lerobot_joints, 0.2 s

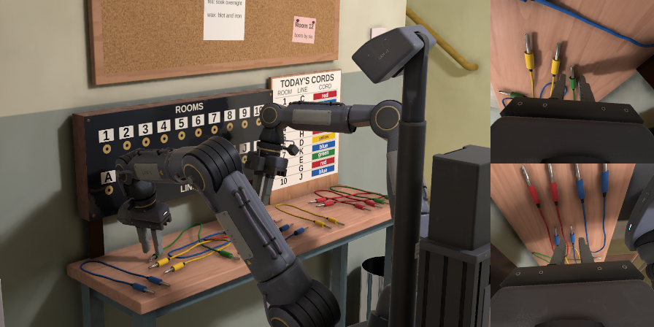R joints -16 25 2 73 -6 83 -72, 496 -108 97, 0 26 -97, -100 0 0, 25. L joints -2 27 0 76 -6 72 -66, 540 212 33, 9 -24 -97, 94 35 0, 25. Torso joints 254. Base. Camera -757 1141 630, 70 -67 -24, -69 -72 0
{"right_j1.pos": -15.9, "right_j2.pos": 25.3, "right_j3.pos": 1.6, "right_j4.pos": 73.1, "right_j5.pos": -5.6, "right_j6.pos": 83.0, "right_j7.pos": -72.0, "right_grip.pos": 23, "left_j1.pos": -2.4, "left_j2.pos": 27.0, "left_j3.pos": -0.3, "left_j4.pos": 75.7, "left_j5.pos": -6.4, "left_j6.pos": 72.5, "left_j7.pos": -66.4, "left_grip.pos": 23, "t1.pos": 254.0, "forward.pos": 0.0, "left.pos": 0.0, "turn_left.pos": 0.0}

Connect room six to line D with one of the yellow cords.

{"right_j1.pos": -15.9, "right_j2.pos": 25.3, "right_j3.pos": 1.6, "right_j4.pos": 73.2, "right_j5.pos": -5.6, "right_j6.pos": 83.0, "right_j7.pos": -72.0, "right_grip.pos": 23, "left_j1.pos": -5.4, "left_j2.pos": 24.2, "left_j3.pos": -1.2, "left_j4.pos": 77.9, "left_j5.pos": -6.9, "left_j6.pos": 72.0, "left_j7.pos": -58.8, "left_grip.pos": 23, "t1.pos": 254.0, "forward.pos": 0.0, "left.pos": -0.1, "turn_left.pos": 0.0}
